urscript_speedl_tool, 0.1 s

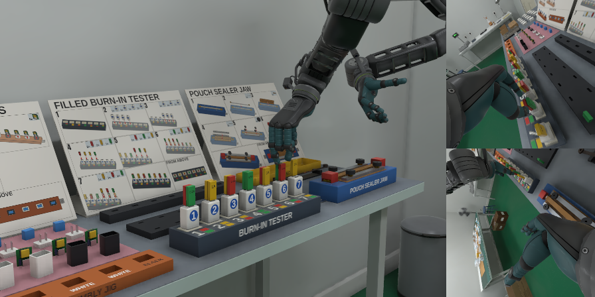R 451 134 1482, 58 -2 -81, -59 68 -44, 96, tips 15 -12 123, 21 106 124, 4 106 125, -13 107 122. L 135 250 1243, -2 100 3, 66 0 75, 15, tips 15 -26 124, 15 -68 126, 7 -43 72, -10 -41 64. Base. Camera 391, 0 18 98, 100 0 0

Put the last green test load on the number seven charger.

speedl(in_tool([0.000, 0.000, 0.000, 0.00, 0.00, 0.00]), a=5) # right
rq_move(0) # right
set_thumb([0.000, 0.000, 0.000]) # right
set_index([0.000, 0.000, 0.000]) # right
set_middle([0.000, 0.000, 0.000]) # right
set_ring([0.000, 0.000, 0.000]) # right
speedl(in_tool([0.130, 0.080, 0.008, -0.03, 0.03, 0.09]), a=5) # left
rq_move(216) # left
set_thumb([0.000, 0.000, 0.000]) # left
set_index([0.000, 0.000, 0.000]) # left
set_middle([0.000, 0.000, 0.000]) # left
set_ring([0.000, 0.000, 0.000]) # left
set_base([0.000, 0.000, 0.00])
